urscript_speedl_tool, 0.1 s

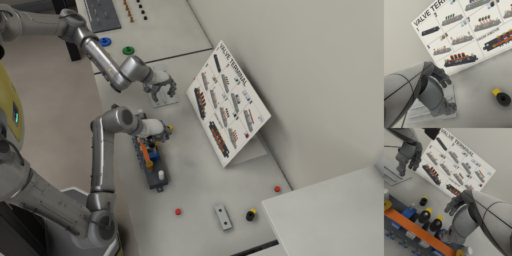R -116 1108 766, 1 100 4, 93 -2 37, 49, tips 13 18 134, 26 83 136, 7 83 135, -11 45 67. L -94 1127 999, 0 100 -1, -82 -1 -57, 49, tips 13 -18 134, 26 -83 135, 7 -84 136, -11 -43 71. Base. Camera 1221, 2 80 60, 100 -2 0

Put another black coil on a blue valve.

speedl(in_tool([-0.217, 0.009, -0.087, 0.00, 0.00, -0.49]), a=5) # right
rq_move(132) # right
set_thumb([0.000, 0.000, 0.000]) # right
set_index([0.000, 0.000, 0.000]) # right
set_middle([0.000, 0.000, 0.000]) # right
set_ring([0.000, 0.000, 0.000]) # right
speedl(in_tool([0.091, 0.011, 0.110, 0.00, -0.03, -0.62]), a=5) # left
rq_move(135) # left
set_thumb([0.000, 0.000, 0.000]) # left
set_index([0.000, 0.000, 0.000]) # left
set_middle([0.000, 0.000, 0.000]) # left
set_ring([0.000, 0.000, 0.000]) # left
set_base([0.000, 0.000, 0.00])
